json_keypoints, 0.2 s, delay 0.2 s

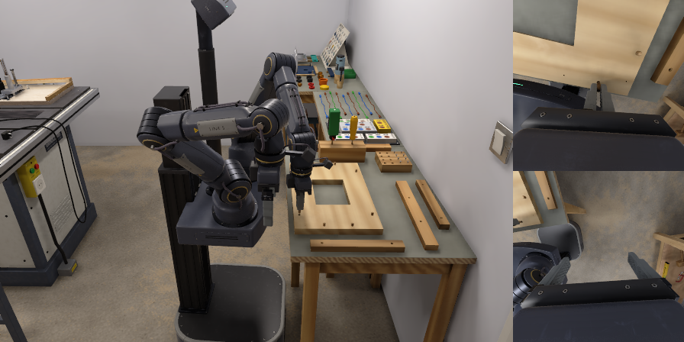R 206 -485 272, 0 0 -100, 0 -100 0, 110. L 283 -173 64, 0 0 -100, 20 -98 0, 6. Base. Camera 260 -1264 810, -9 86 -49, 100 10 -2
{"right": {"points": [205.7, -484.6, 391.5, 205.6, -419.5, 271.6, 205.5, -549.5, 271.5]}, "left": {"points": [282.8, -173.2, 183.9, 285.4, -185.7, 63.8, 280.2, -159.9, 63.9]}, "base": [0.0, 0.0, 0.000]}

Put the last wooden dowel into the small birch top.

{"right": {"points": [205.5, -484.8, 391.5, 205.4, -419.7, 271.6, 205.3, -549.7, 271.5]}, "left": {"points": [281.9, -173.1, 170.1, 284.9, -182.6, 50.0, 280.9, -162.7, 50.1]}}
